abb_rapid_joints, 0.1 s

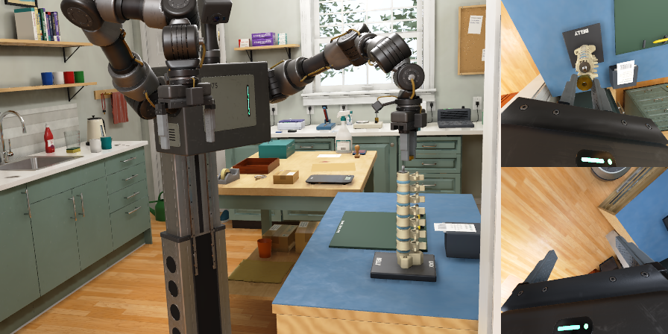R joints -32 138 34 104 -70 36 138, 481 -414 430, 0 0 -100, 0 100 0, 110. L joints 111 5 -125 55 -74 36 144, 659 173 325, 0 0 -100, -10 100 0, 27. Torso joints 915. Base. Camera 1450 -1097 577, -74 65 -18, 67 74 -5
T_ROB_R: MoveAbsJ [-32.0,138.5,34.3,104.2,-70.3,35.9,138.3], vmax, fine, tool0;
T_ROB_R: g_MoveTo 110.0;
T_ROB_L: MoveAbsJ [110.9,5.5,-125.3,55.4,-74.3,35.8,144.0], vmax, fine, tool0;
T_ROB_L: g_MoveTo 26.9;
Set_torso [914.9];
Set_base [0.0,0.0,0.0];

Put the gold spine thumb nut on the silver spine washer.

T_ROB_R: MoveAbsJ [-32.0,138.4,34.2,104.1,-70.3,35.8,138.1], vmax, fine, tool0;
T_ROB_L: MoveAbsJ [110.9,5.5,-125.1,55.5,-74.3,35.7,144.0], vmax, fine, tool0;
T_ROB_L: g_MoveTo 0.0;
